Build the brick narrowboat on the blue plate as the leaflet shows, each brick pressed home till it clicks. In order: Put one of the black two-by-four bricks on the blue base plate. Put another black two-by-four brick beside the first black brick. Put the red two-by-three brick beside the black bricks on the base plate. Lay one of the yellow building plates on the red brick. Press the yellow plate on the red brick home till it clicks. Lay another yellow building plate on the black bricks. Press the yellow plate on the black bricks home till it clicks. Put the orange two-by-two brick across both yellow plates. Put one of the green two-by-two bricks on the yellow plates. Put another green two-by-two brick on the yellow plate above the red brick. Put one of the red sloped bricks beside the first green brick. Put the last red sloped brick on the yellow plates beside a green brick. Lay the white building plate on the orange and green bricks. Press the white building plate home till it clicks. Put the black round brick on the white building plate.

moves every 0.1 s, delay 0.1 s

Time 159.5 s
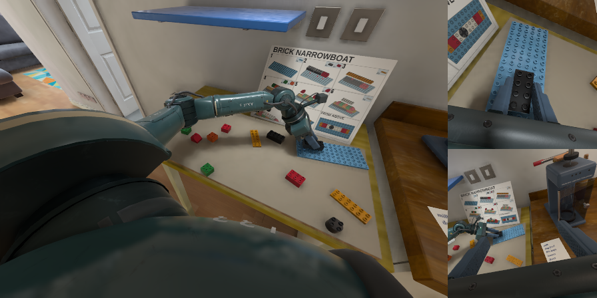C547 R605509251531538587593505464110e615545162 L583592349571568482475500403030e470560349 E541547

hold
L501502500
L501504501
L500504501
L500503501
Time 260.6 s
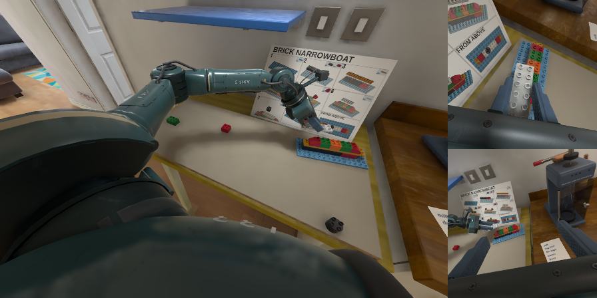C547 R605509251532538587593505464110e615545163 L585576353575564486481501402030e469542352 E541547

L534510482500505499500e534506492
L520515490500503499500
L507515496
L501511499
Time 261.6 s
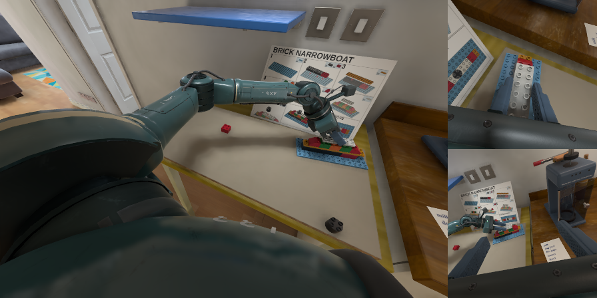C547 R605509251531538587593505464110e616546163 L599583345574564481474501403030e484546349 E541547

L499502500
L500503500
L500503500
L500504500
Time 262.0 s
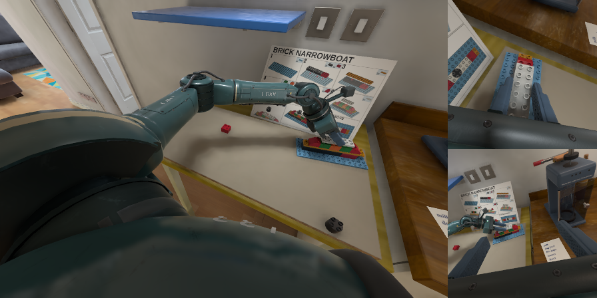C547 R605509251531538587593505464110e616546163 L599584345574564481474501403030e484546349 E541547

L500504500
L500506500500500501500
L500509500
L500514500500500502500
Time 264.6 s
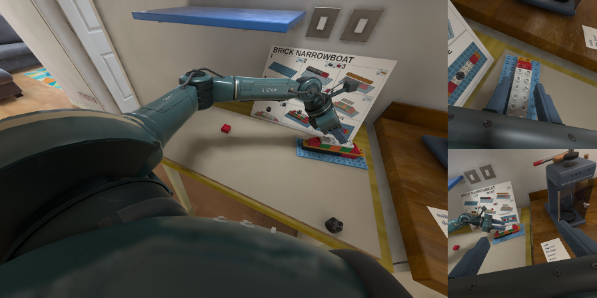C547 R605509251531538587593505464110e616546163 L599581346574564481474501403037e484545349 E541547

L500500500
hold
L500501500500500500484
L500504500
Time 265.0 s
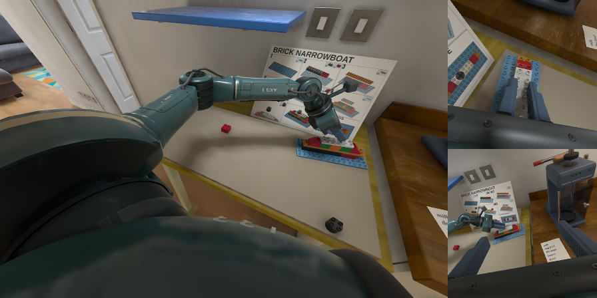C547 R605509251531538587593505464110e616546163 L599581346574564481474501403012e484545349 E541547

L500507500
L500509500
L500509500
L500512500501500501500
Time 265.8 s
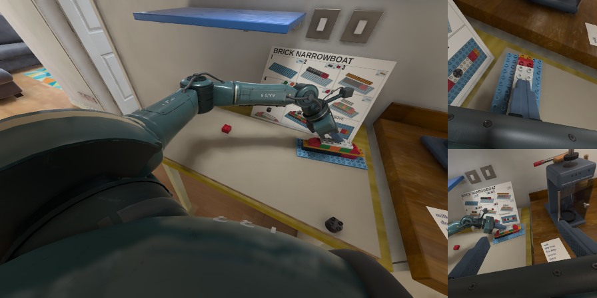C547 R605509251532537587593505464110e616546164 L600584346576563481475502403000e484547350 E541547

hold
hold
L499535499500500508500
hold
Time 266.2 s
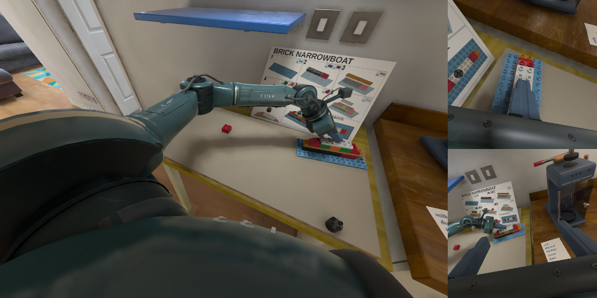C547 R605509251532537587593505464110e617546165 L600584347576562481474502403000e485548350 E541547

hold
L500522499500500506500
L500510499499500504500
L500503499
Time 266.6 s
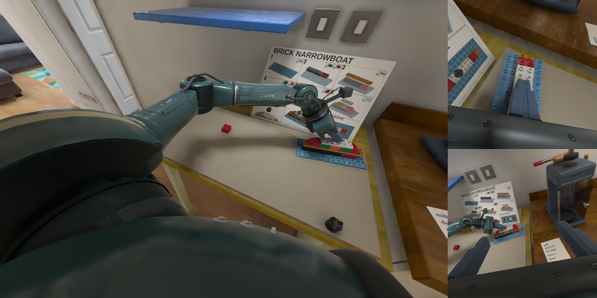C547 R605509251532537587593505464110e616546164 L600584346576563481474502403000e484548349 E541547

L500496499500501502540
L500487498500501501540
L499479496500500501540
L494479484500502500534
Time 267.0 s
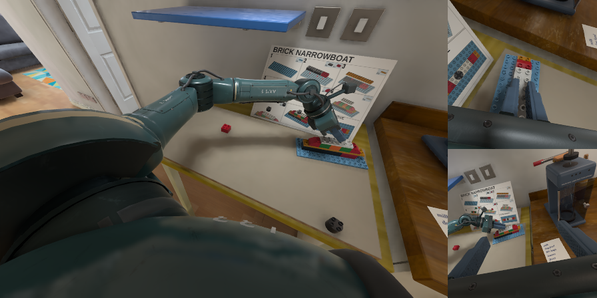C547 R605509251531538587593505464110e616546163 L599580345574564480474501404016e483546349 E541547

L487483470500505500500e489487504
Re499500498 L482491458500508500500e486491505
L479499452500510499500e485495504
L478504449500510499500e486500503
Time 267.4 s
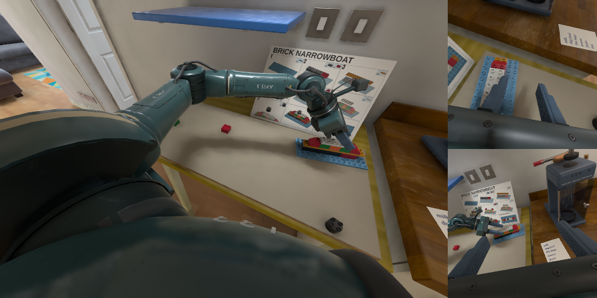C547 R605509251531538587593505464110e616546163 L593575331572564474465501406046e479541351 E541547

L478505449499510499500e490500502
L478506448499510500500e494501501
L478506449499510500500
L478506449499510499500
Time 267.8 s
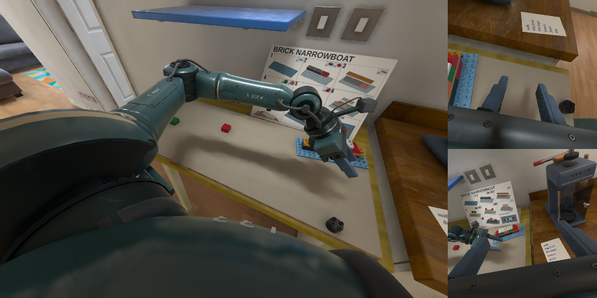C547 R605508251531538587593505464110e615545162 L583576308569563463452501412046e475540352 E541547

L479507450499510499500
L480509453500509499500
L482513460500508500500
L488516473499506500500
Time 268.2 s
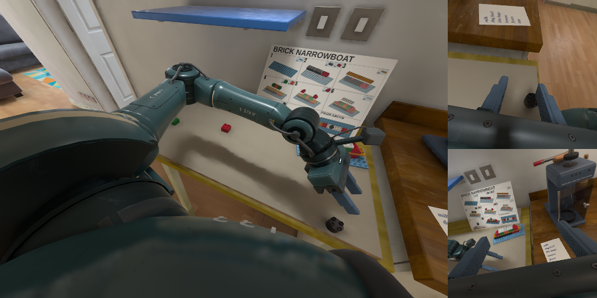C547 R605508251531538587593505464110e615545162 L574580287564562454440502420046e475542352 E541547

L495517486
L498511495500502500500
L499504499500501500500
hold
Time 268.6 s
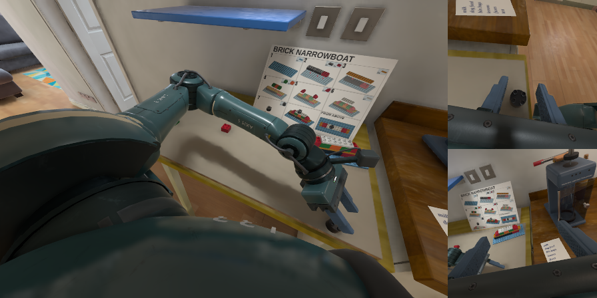C547 R605508251531538587593505464110e615545162 L572585282561562451437501423046e477546351 E541547

hold
L500506501e500499500
L500514501
L499518500
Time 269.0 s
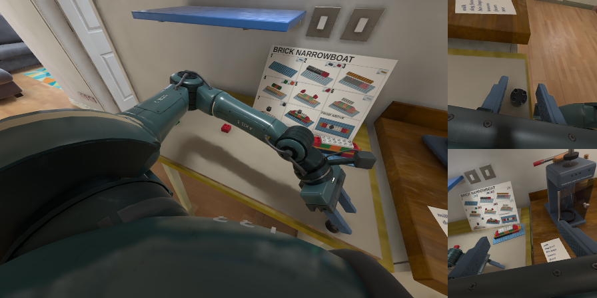C547 R605509251531538587593505464110e615545163 L572588282562561451437501423046e476546351 E541547

L499519500
L500516500
L500512500
L500507500
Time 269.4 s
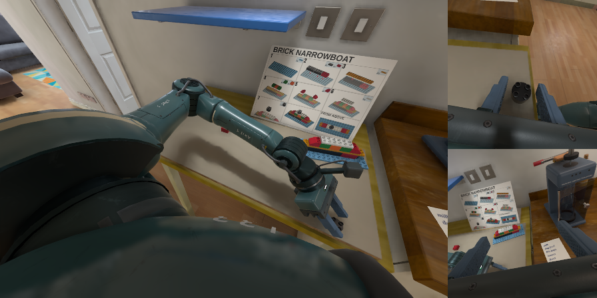C547 R605509251531538587593505464110e615545163 L572595282561561451437501423046e476550350 E541547

hold
hold
L500500500500500500460
L500500500500500500460
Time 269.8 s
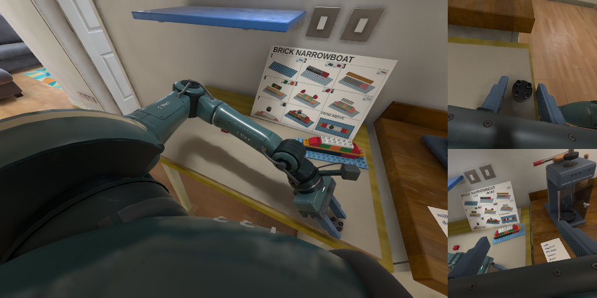C547 R605509251531538587593505464110e615545163 L572596282561561451437501423044e476551350 E541547

L500500500500500500460
hold
hold
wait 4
L500488500
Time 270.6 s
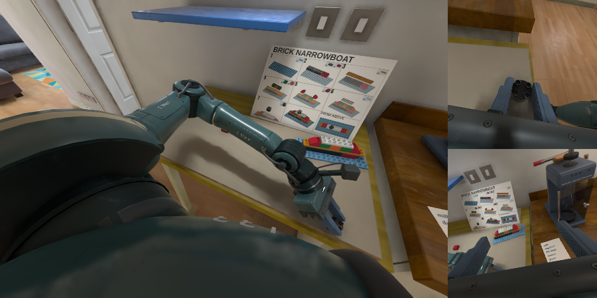C547 R605509251531538587593505464110e615545163 L572596282561561451437501423030e476551350 E541547

L501476503500499500500
L505471514500497500500
L510471525500494500500
L514476535500492500500e493483503
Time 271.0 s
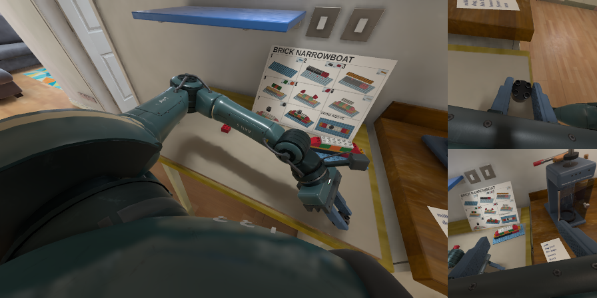C547 R605509251531538587593505464110e615545163 L573588285563561452438501421030e475547351 E541547

L516483542500492500500
L517489546500491500500
L518491547500491500500
L518491547500491500500
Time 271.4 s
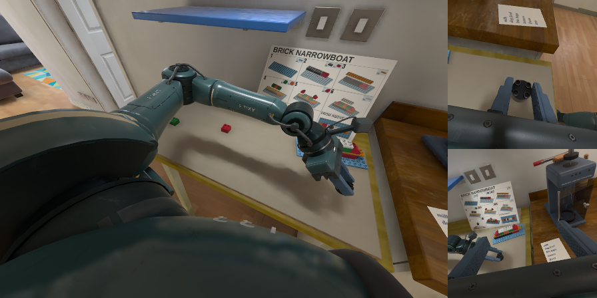C547 R605509251531538587593505464110e615545163 L579580302568561460449501414030e472542352 E541547

L517492547500491500500
L517492547501491500500
L518492547501491500500
L518493547500491500500
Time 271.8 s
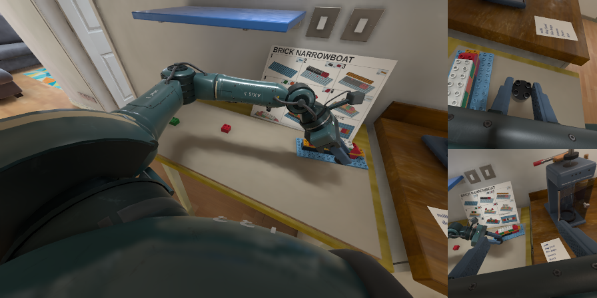C547 R605509251531538587593505464110e615545163 L587576323573561469460501408030e473542352 E541547

L517496546500491500500
L514502540500492500500
L511509531500493500500e508502498
L507513518e505504498
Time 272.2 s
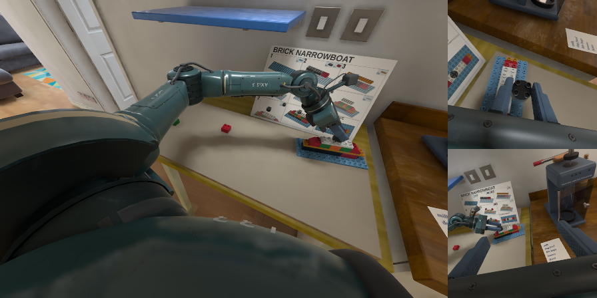C547 R605509251532538587593505464110e615545163 L594574342576562478472500404030e477543351 E541547

Re500500499 L503514506501498499500e502506499
L500510501e498504500
hold
hold
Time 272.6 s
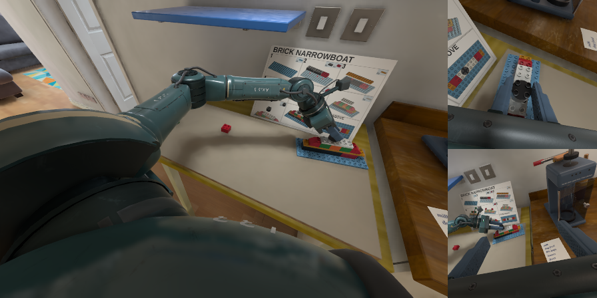C547 R605509251531538587593505464110e615546163 L596579347577561482476501403030e478545351 E541547

hold
L500501500
L500502499500500501500
L500502499
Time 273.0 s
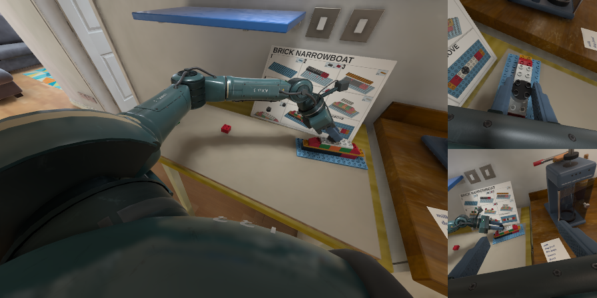C547 R605509251531538587593505464110e616546163 L595580347577561482476501403030e478545351 E541547

L500502500
L500503500
L500505500
L500508500
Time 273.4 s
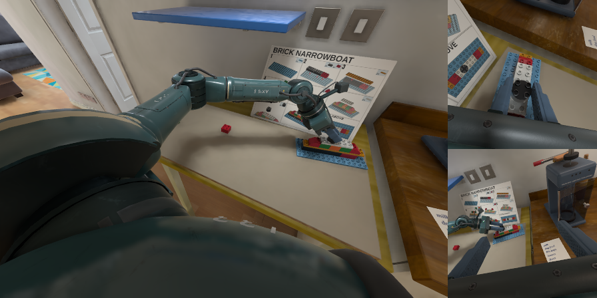C547 R605509251531538587593505464110e616546163 L596581347577562482476501403030e479545350 E541547

L500513500500500501500
L500519500500500503500
L500523500
L500525500
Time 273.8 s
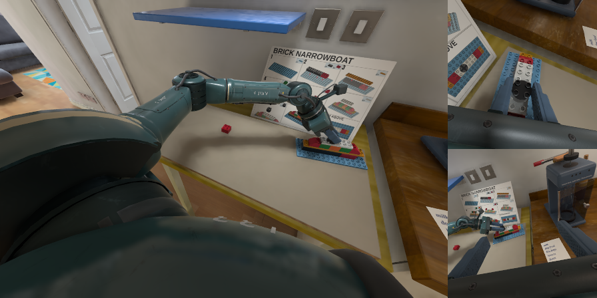C547 R605509251532537587593505464110e616546164 L596582347577561482477501403030e479546351 E541547

L500525500500501504500
hold
hold
L500515500500500503500
L500506500500500502500
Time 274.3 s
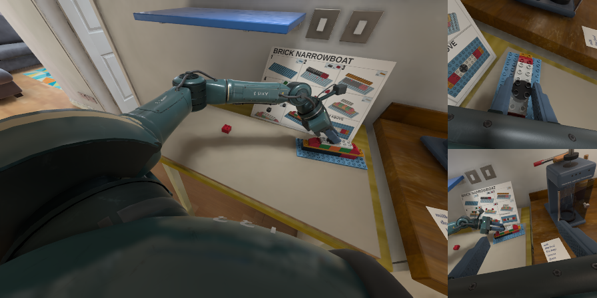C547 R605509251532537587593505464110e616546164 L596582347577561482476501403030e479547351 E541547

L500503500
L501501500500500501516
hold
hold
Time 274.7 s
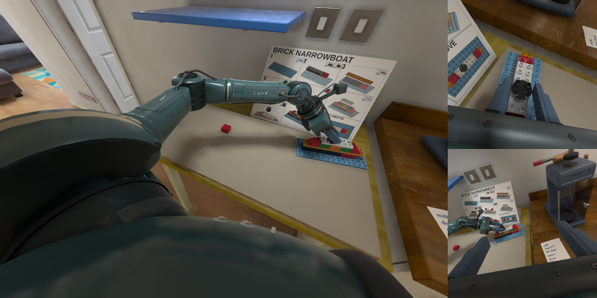C547 R605509251531538587593505464110e616546163 L596582347577561482477501403039e478546350 E541547

hold
L499498500500500500524
L499491500
L498482500
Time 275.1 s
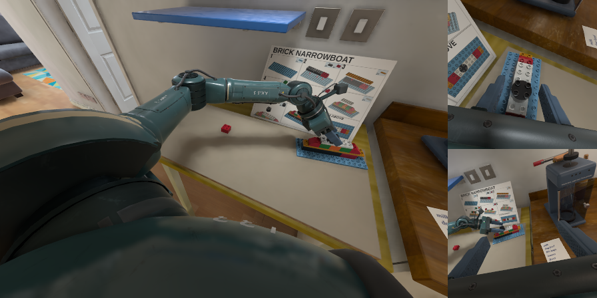C547 R605509251531538587593505464110e615546163 L595581347577561482476501403059e479546350 E541547

L491473497
L481469493
L470469490
L462473488499501501500
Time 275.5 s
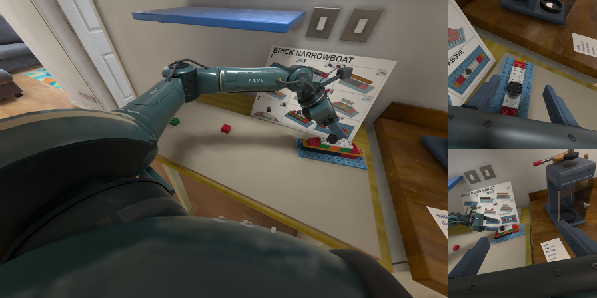C547 R605509251531538587593505464110e615546163 L590569345577561482477501403070e474541352 E541547

L461477487
L464481487e465489500
L471486490e472491499
Re500499499 L480491493e480493499
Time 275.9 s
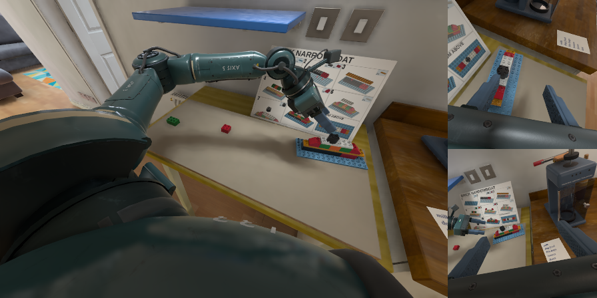C547 R605509251531538587593505464110e616546163 L573560339577561481476500403070e458535353 E541547

L490496496e489498499
hold
hold
hold
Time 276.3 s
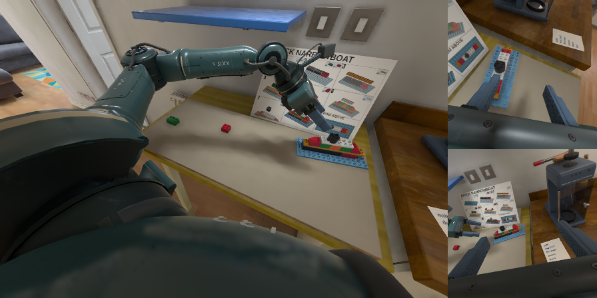C547 R605509251531538587593505464110e615545163 L569558338577561481476500403070e453533352 E541547

L500500500
hold
hold
hold
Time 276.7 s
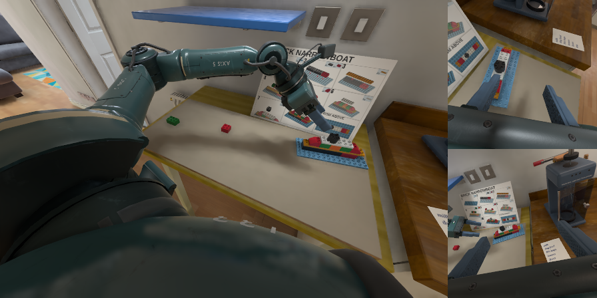C547 R605509251532538587593505464110e616545163 L569558338576562481476500403070e453533352 E541547

hold
hold
hold
hold
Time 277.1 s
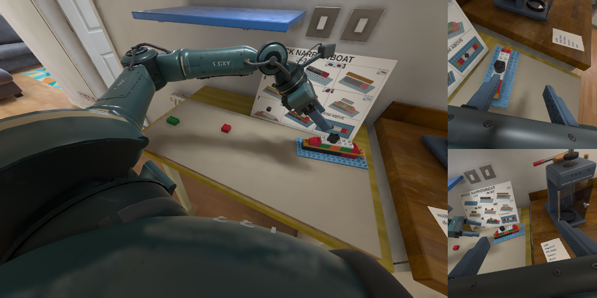C547 R605509251531538587593505464110e616545163 L569558338576562481476500403070e453533352 E541547

done
